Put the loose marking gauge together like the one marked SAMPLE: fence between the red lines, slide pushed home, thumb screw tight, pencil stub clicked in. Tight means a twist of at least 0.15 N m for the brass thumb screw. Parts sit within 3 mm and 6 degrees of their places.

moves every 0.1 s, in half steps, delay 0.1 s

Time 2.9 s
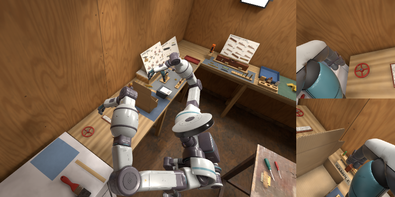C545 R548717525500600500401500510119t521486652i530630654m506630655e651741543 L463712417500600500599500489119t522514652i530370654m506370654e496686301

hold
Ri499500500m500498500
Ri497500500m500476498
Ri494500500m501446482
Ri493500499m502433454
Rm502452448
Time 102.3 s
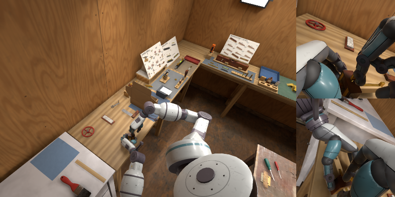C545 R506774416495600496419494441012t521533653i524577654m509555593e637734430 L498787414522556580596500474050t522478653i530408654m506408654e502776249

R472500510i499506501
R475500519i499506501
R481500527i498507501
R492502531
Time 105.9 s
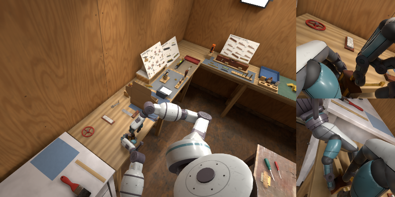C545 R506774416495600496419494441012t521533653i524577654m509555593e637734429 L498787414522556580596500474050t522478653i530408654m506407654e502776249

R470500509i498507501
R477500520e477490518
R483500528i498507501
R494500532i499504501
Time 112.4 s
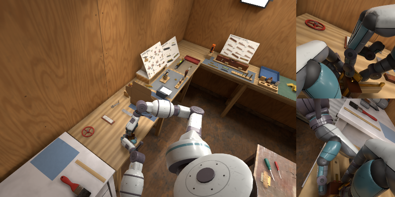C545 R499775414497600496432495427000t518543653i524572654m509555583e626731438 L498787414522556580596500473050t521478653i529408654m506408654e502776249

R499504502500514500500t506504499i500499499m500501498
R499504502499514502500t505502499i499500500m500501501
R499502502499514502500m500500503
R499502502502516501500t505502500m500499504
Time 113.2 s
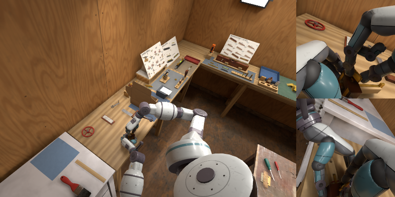C545 R499774414496600497420495441001t516542653i525572654m509555584e630733435 L498787414523556580596500473050t521478653i529408654m506407654e502776250

R499504502502514501500t505502500i499500500m500499501
R499504502500520500500m500499503
R499504502500530500500t506502500i499501500
R499504502500540500500t506501500m500500503e525508481
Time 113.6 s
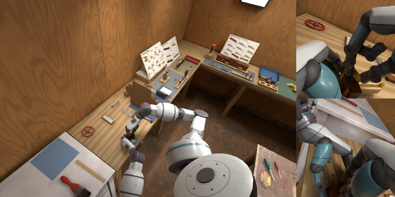C545 R499774414496600497414495449002t516542653i525572654m509554585e632734433 L498787414523556580596500473050t521478653i529408654m506407654e502776250

R501504503502542501500m500500503
R501504503502534501500m500500503
hold
R499504504i499501500m500500502
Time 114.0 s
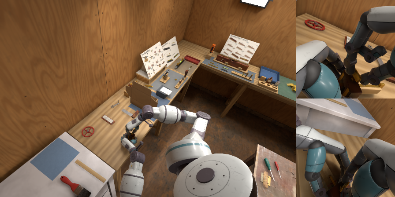C545 R499774414496600498404495472002t514541653i525572654m509554589e636736430 L498787414523556580596500473050t521478653i529408654m506407654e502776250

R499504504502502501500
hold
Ri499502501
R500500500500500500500t507502500i499501501
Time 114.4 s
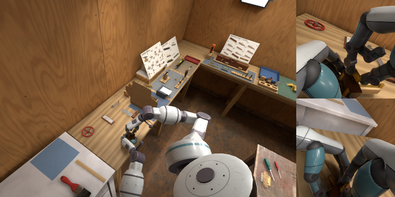C545 R499774414495600499403495474002t514541653i525572654m509554591e637736429 L498787414523556580596500473050t521478653i529408654m506407654e502776250

hold
hold
Rm500500499
R500500500500500500500
hold
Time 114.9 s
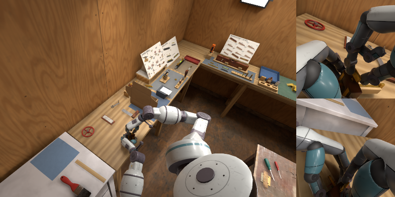C545 R499774414495600498404495474002t514541653i525572655m509554590e637736429 L498787414523556580596500473050t521478653i529408654m506407654e502776250

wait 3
R499502502t507501500i499503500
R501504504500504500500t507496500i498507500m500500502
R501504504t507491500i498512500m500500503
Rt507490501i498513501
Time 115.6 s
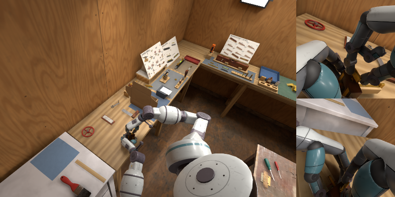C545 R499774414495600498404495474003t514540652i525572654m509554590e637736429 L498787414523556580596500473050t521478653i529408654m506407654e502776250

Rt506493501i498512501
Rt502497500i499506500
Rt500499500i499501500
hold
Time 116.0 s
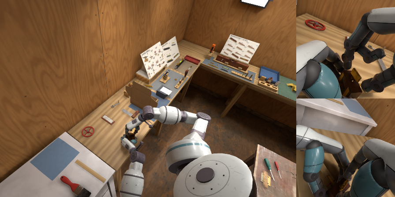C545 R499775415495600498403495475020t522530653i523587655m509554593e637736429 L498787414522556580596500473050t522478653i529408654m506408654e502776249

Rt499501500
Ri500499500
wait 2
R500496500
R500488500 Lt501468492i500520495m501513496
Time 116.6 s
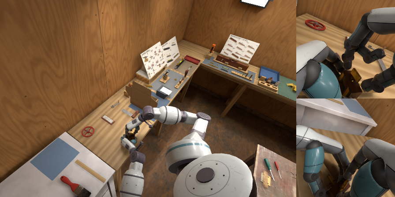C545 R499775415495600498403495475019t521531653i522586655m509554593e637736429 L498787414522556580596500474050t522478653i529408654m506408654e502776250

R503478503 Lt500484497i500510498m500506498
R506468506 Lt501500500i500500501m499500500
R522462516500502500500 Lt501500500i500499500m500499500
R539456527500506500500i500499500 Lt501500500i500499500
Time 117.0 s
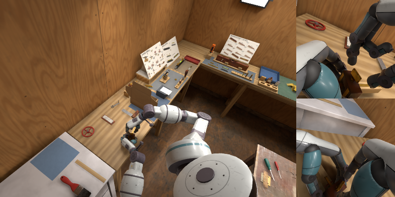C545 R500770415495600498403495475019t521531653i522586655m509554593e637736429 L498787414522556580596500474053t522480653i529407655m506407654e502776250

R563456546498508499500t500503500i501495500 L501500498t500499500i500499500m500499500
R582458558498510499500t500504500i501494500 L501498498t500501500i500498500m500498500
R597464569498512499500t500504500 L498498493t500505500i500495500m500495500
R604466574498512499500t500501500 L497498489t499508500i500492500m500491500
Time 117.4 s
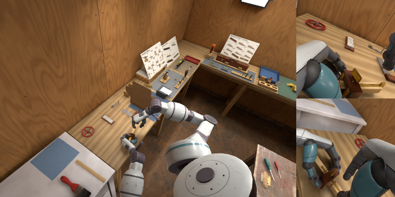C545 R513761425494600498402494481013t522534653i523581655m509554593e647735422 L498787414522556580596499474056t522481653i529405655m506405654e502776249

R606466576498512499500t500506498i501493498m500500498 L494498479t499506500m500493500
R606464576498512499500t499500500i500499500m500500501e558488443 L493498470t499502500m500497500
R606464576498514499500t500501500i500498500m500500501e553484448 L490498465499500497500
R608466577498514499500t501505499i501494499m500500498e547480452 L490500461499500496500t500498500i501500500
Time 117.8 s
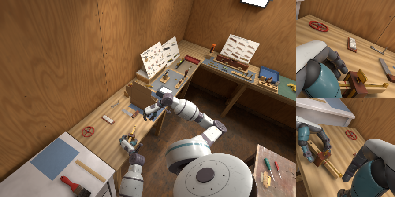C545 R534754440493600497401493489008t521537652i524577654m509554592e660735409 L497786409522556580597499474069t521487653i529398655m506397654e501777246

R606466576496512499500t500499500i499502500m499500500e538484460 L491496463498500493500t500494500i501504500m500504500
R607466579496512499500t500499501m500500501e532484466 L491500463497500491500t500491500i500507500m500507500
R603466579498514499500m500500502e525482474 L491496468496500486500t500489500i500510500m500510500
R598470582498514499500e523480480 L490500467494498486500t500489500i500510500m500511500
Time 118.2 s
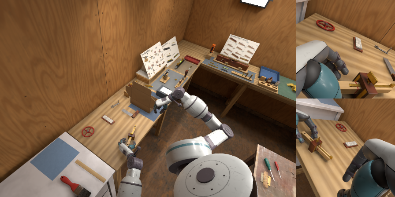C545 R555747455492600496400492498009t521537653i523578654m509554593e668732400 L495786402525556579596494474057t521480653i530403655m506403655e499775238

R579476587498518499500 L490498472494500486500t500491500m500510500
R557486596496524501500 L491496476495500488500t500494499i500506499m500503499
R526498607496530501500 L493500481497500491500t500502500i500502500m500501500
R500510618496536501500 L495500488497500495500t500501500i500503500m500502500
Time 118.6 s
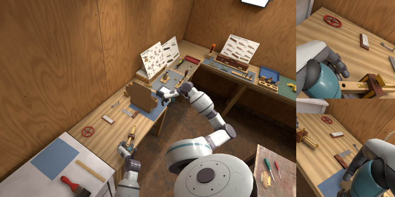C545 R569743473490599494401491512010t521537653i523579655m509554593e671729399 L494785396530556578596484475037t522470653i530412654m506412654e497773233

R480518626496538501500 L497500495499500497500t500498500i500502500m500501500e491490495
R471522629495542503500 Lt501483497i500510498m500505499e492492498
R465526629497540503500 Lt500499500i500501500m500501500
R461528626497534501500 Lt500499500i500502500m500501500
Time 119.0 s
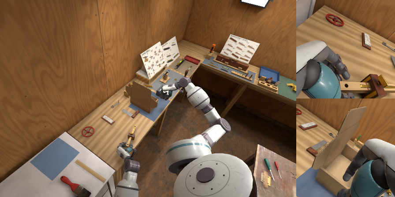C545 R566746498487599492408491538010t521537653i523579655m509554593e664727409 L493785395530556577595482475026t522463652i530418654m506415654e496772232

R458532625499526502500 Lt499507502i500496501m500499501
R454534624502518501500 Lt500503501
R450540623502512501500e422488573
R447542619
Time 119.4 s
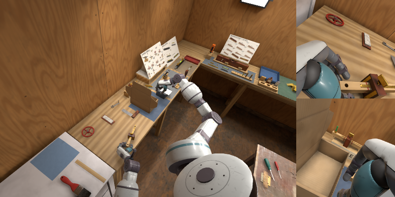C545 R558752522485598492415491552010t521537653i523579655m509554593e651726423 L493785395530556577595482475033t521469653i530415655m506415655e496772232

R445544617
R446542615
R449538605
R456534591
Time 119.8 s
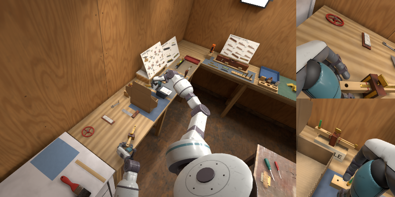C545 R546761548484598491416491554010t521537653i523579655m509554593e626722441 L493786395530556577595482475033t521469653i530415655m506415655e496772232

R467526569505502497500
R478516548
R487508527
hold
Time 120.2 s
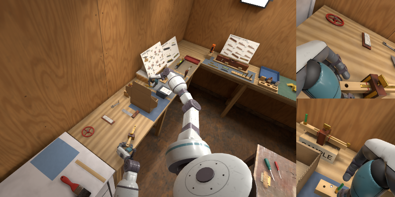C545 R542765558485599492416491554010t521537653i523579655m509554593e614720447 L493786395530556577595482475033t521469653i530415655m506415655e496772232

hold
hold
R497506503
R492516506
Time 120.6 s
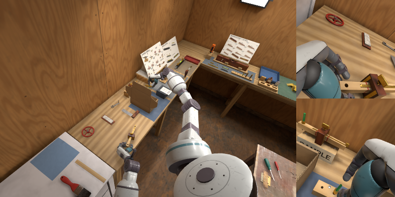C545 R541765559485599493416491554010t521537653i523579655m509554593e612719447 L493785395530556577595482475033t521469653i530415655m506415655e496772232

R484526512
R479534514
R481536513
R488536511
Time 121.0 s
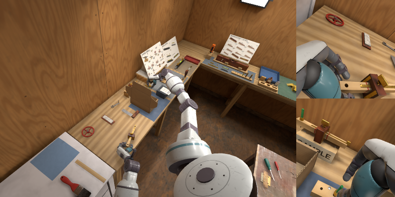C545 R537772561485599493416491554010t521537653i523579655m509554593e606721449 L493786395530556577595482475033t521469653i530415655m506415655e496772232

R494530506
R497526501
R501524498e503504497
R502522501
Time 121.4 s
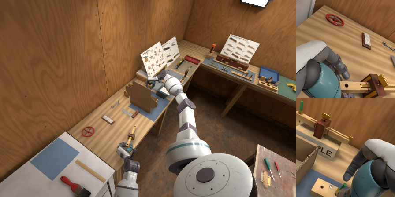C545 R537777562485599493416491554010t521537653i523579655m509554593e604722449 L493785395530556577595482475033t521469653i530415655m506415655e496772232

R502516501
R500510500
R500506500
hold
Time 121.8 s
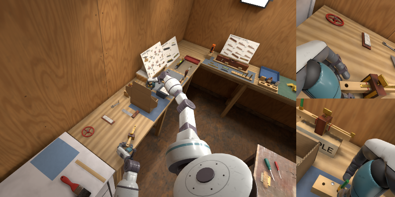C545 R537780562485599493416491554010t521537653i523579655m509554593e604722449 L493786395530556577595482475033t521469653i530415655m506415655e495772232

hold
Rt500503500i500499500
Rt500507500i501496500
hold
Rt500506500i501496500
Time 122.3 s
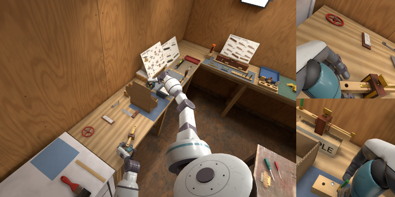C545 R537780562485599494416491554005t522541654i524577655m509554593e604723449 L493785395531556577595482475033t521469653i530415655m506415655e495772232

Rt500505500i500496500
Rt500505500
Rt500505499i500496500
Rt500500499i501496500
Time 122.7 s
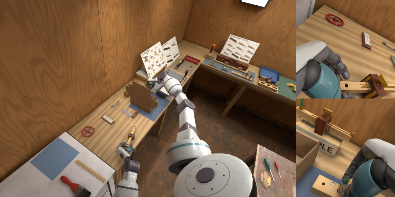C545 R537780562485599493416491554000t522546654i524573655m509554593e604723449 L493785395531556577595482475033t521469653i530415655m506415655e495772232

Rt500502499i500499500
Rt501507498i501495498m500500498
Rt501514496i501490496m500499496
Rt501516495i502486495
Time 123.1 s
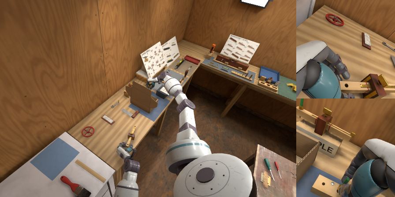C545 R537780562485599493416491554000t522547653i524571655m509554592e604723449 L493786395530556577595482475033t521469653i530415655m506415655e495772232

Rm500500496
R500498500t502514495m500500496
R500494500m500500496
R500482500m500500496
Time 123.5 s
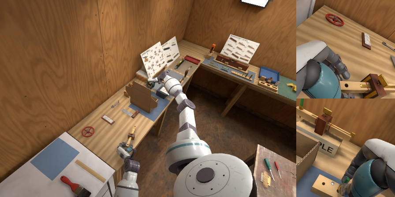C545 R537780562485599493416491554000t521549653i524571654m509554587e604722449 L493785395530556577595482475033t521469653i530415655m506415655e495772232

R500472500
R498460499m500500496
R498454499
R498460499m500500496
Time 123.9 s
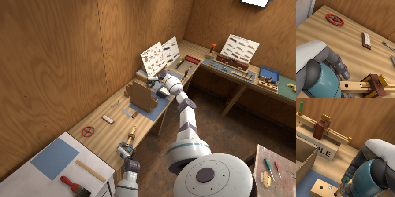C545 R537774562485599494416491554000t521549653i524571654m509554582e605721449 L493785395531556577595482475033t521469653i530415655m506415655e496772232

R500474500
R500488500m500501498
hold
hold
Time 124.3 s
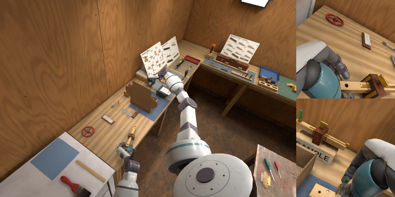C545 R537769562485599494416491554000t521549653i524571654m509554579e606719450 L493786395531556577595482475033t521469653i530415655m506415655e496772232

hold
R503494490
R508486475500498500500
R517474453500494500500 L498502499500502500500
R521462433499492502500t503513496m500501500e576510472
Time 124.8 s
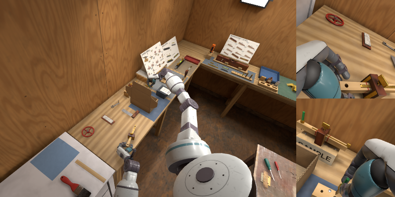C545 R538767559485599494416491553000t521549653i524571654m509555579e609719449 L493786395531556577595482475033t521469653i530415655m506415655e495772232

R528450412499488502500e595506459 L499504497
R533442397499486502500e597510454 Lt500497500i500502500m500502500
R537436386497486501500e595512447 L500504500t500494500i500505500m500506500
R537434384497486501500e586510448 L499502502500502500500t500494500
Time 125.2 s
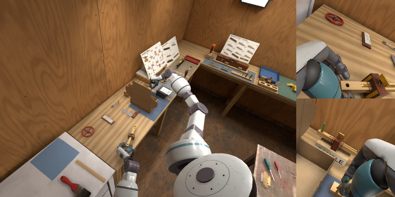C545 R544757541485599494412490547000t521549653i524571654m509556579e627721441 L493786395531556577595482474031t522468654i530416655m506416655e495772231

R536434383497484501500e580504448 Lt500495500i500505500m500506500
R535436385496484501500e571502449 L498502499500500500500t500495500i500505500m500506500
R535434385496484501500e565502449 Lt500495500i500505500m500506500
R537434386496486501500e560500450 Lt500500499i500505500m500501500
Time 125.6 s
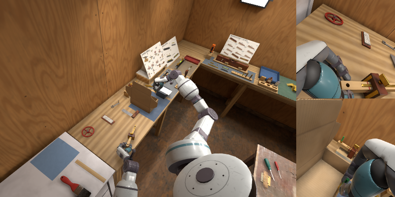C545 R551744518486599493408490538000t521549653i524571654m509556579e644723430 L493786395532555577595482474018t522461654i530423655m506423655e495771231

R537434384496486501500e559500448 Lt500498499i500501500m500501499
R536434383496484501500e554496450 Lt501486496i500507498m500505498
R529442385496482501500e546498454 Lt502474491i499514494m500509496
R520448387496482501500e539502458 Lt502475492
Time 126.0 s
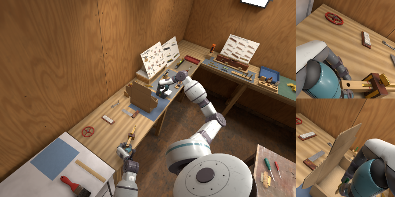C545 R558731495487599491405490529000t521549653i524571654m509556579e657723419 L493787395532555577595482474014t522459653i530424655m506426654e495772231

R500466389496478501500t504514495e527504469 Li499516494
R477482390497474501500 Lt503479493i500518494m501504498
R450502394497472501500
R431516396497468501500 Lt503477492i499520493m501505498
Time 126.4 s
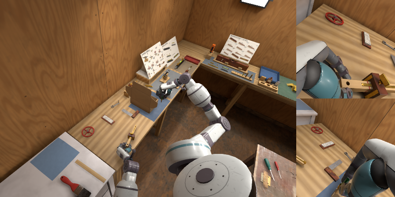C545 R557724472488599490402489514000t522549653i524571654m509556579e663724412 L493787395532555577595482474010t522456652i530423655m506429653e495772231

R420528396496466501500 Lt503474490i499522492m500506498
R416532397497466501500 Lt504471488i499524490m500507497
R414532396497466501500
R412534394497464501500 Lt504470488i498525490
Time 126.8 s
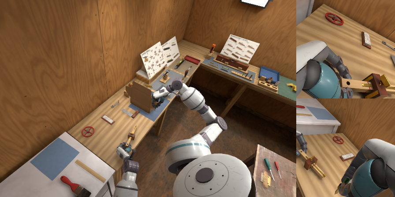C545 R542730451490599487401489492000t522549653i524571654m509556579e659728414 L493787395532555577595482474009t522456652i532423655m506430653e495772232

R414538396497464501500e459506537
R414544401499466502500
R414550403499468502500
R415558405499468502500
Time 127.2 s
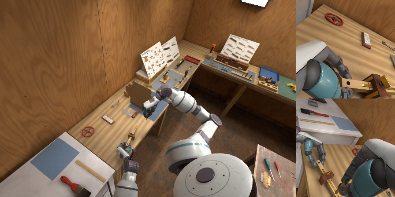C545 R525738431494599485405489469000t522549653i524571654m509556579e652730420 L493786395532555577595482474009t522456652i532423655m506430653e495772231

R416562408499468502500
R415566412499468502500
R415568412499468502500e426494554
R418568415499468502500e421490555
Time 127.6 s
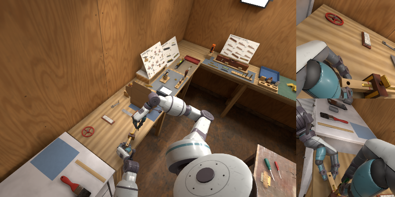C545 R509750412497599484414489450000t522549653i524571654m509556579e640731430 L493786395532555577595482474009t522456652i532423655m506430653e495772231

R428564424499472504500e421488548
R439560436499478504500
R457550452499484502500
R471538467499488502500
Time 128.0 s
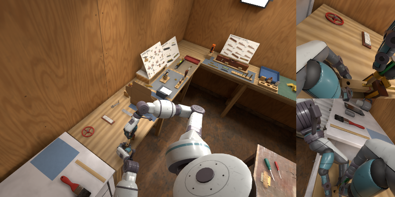C545 R496763398499599483425488435000t522549653i524571654m509556579e625728440 L493787395532555577595482474009t522456652i532423655m506430653e495772231

R486524485
R493514496
Li498526490m501505498
R500502500
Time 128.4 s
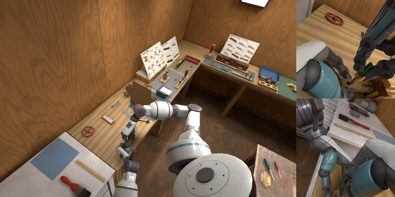C545 R493767395500599483427488432000t522549653i524571654m509556579e619728442 L493786395532555577595482474009t522456652i532423655m506430653e495772231

hold
hold
hold
Lt506471488i496527489
R502502501501502504500
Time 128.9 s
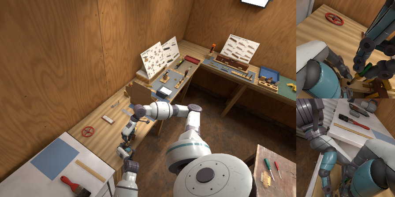C545 R493767395499599483427488432000t522549653i524571654m509556579e620728442 L493787395532555577595482474008t521455652i533423655m506430653e495772231

R504502501503508509500
R506504502506512514500
R508506501507516519500
R508510501505514518500
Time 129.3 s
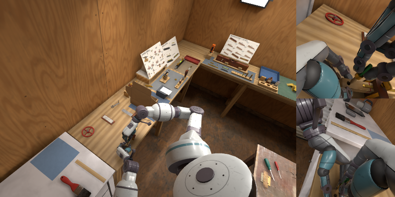C545 R493768395492599486425484436000t522549653i524571654m509556579e624730439 L493786395532555577595482474008t522455652i534424655m506430653e495772231

R506512500503508511500
R502512501
R497512501501500503500
R497512501t503513496
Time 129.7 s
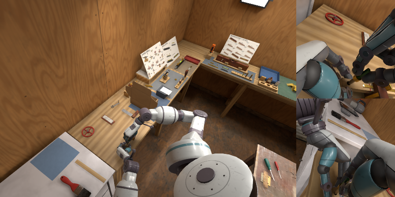C545 R494770395484598488423480440000t522549653i524571654m509556579e631735433 L493786395532555577595482474008t522455652i534424655m506430653e495772231

R498510499
R500508500 Lt507471488i495528488
R500506500
R500506500
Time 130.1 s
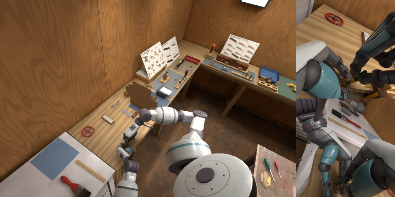C545 R494772396483598488423480440000t522549653i524571654m509556579e631735433 L493786395532555577595482474008t522456652i529423655m506431653e495772231

Li502525491m500503499
Lt505473489i503523492m500502499
Lt505470488i503527489m500503499
Lt503477492i501524491m500501500
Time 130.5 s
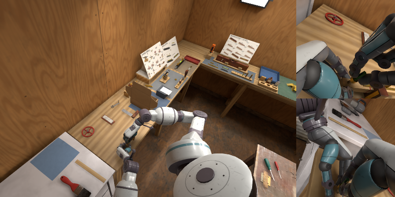C545 R494773395483598488423480440000t522549653i524571654m509556579e631735433 L493787395532555577595482474009t524456652i528422655m506431653e495772231

Lt503481493i500523491m500499500
R500504500 Lt503478492i498525490m501500500
R498510499 Lt503474490i498527489m501501499
R497516501 Lt503471488i499529488m500503499
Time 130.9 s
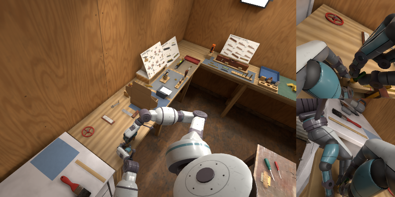C545 R494773396483598488423480440000t522549653i524571654m509556579e631735433 L493787395532555577595482474009t524456653i530422655m506431653e495772231

R497520501
R497520501 L500498500
R500520500
R500516500 L500494500t503478492i502524491m501500500
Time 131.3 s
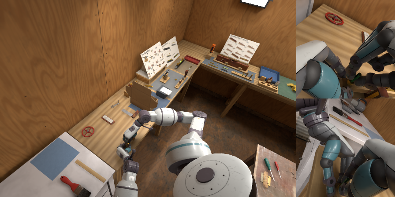C545 R493776396483598488423480440000t522549653i524571654m509556579e631736433 L493787395532555577595482474008t522456652i527422655m505431654e495772231

R501516498e502496501 Lt503479492i502523491
R500518500 L502490501t504476491i501526490m501502499
R500520500 L502488501t505473489i499528488m501505497
R498522499 L502486501t506472489i498529488m501507497
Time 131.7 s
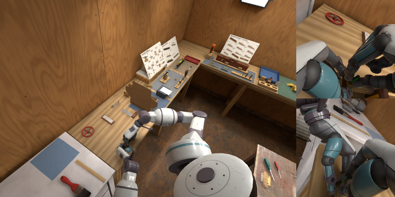C545 R493778396483598488423479440000t522550653i524571655m509556579e631736433 L493787395531556577595482474009t521455652i531422655m506428655e495771231

R498524499t500513495 L502482501
R498526499 Lt505471488i500524491m501510495
R500524500 L504480501
hold
